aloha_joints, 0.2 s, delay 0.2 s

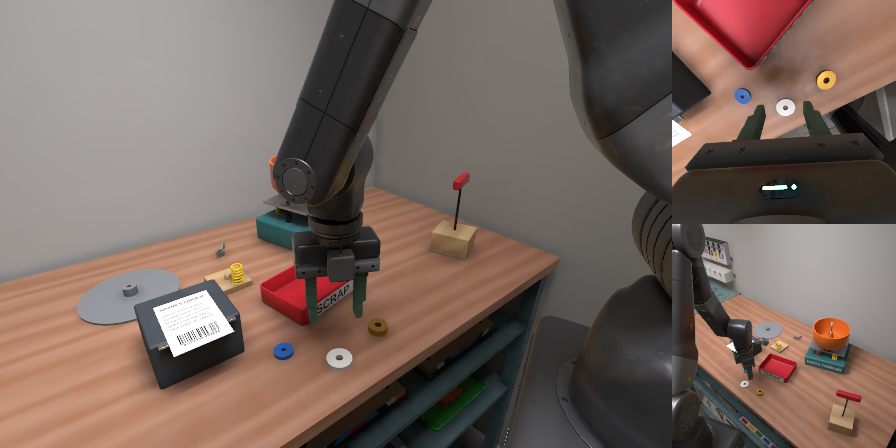R joints -10 41 114 0 25 56, 417 -1 72, 0 0 -100, -71 -70 0, 54. Torso joints 503. Base. Camera 183 348 402, 50 -76 -42, -83 -56 0
[-0.180, 0.709, 1.993, -0.001, 0.439, 0.976, 0.50, 0.503, 0.000, 0.000, 0.000]

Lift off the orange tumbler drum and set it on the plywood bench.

[-0.030, 0.613, 1.814, -0.003, 0.716, 0.828, 0.50, 0.503, 0.000, 0.000, 0.000]
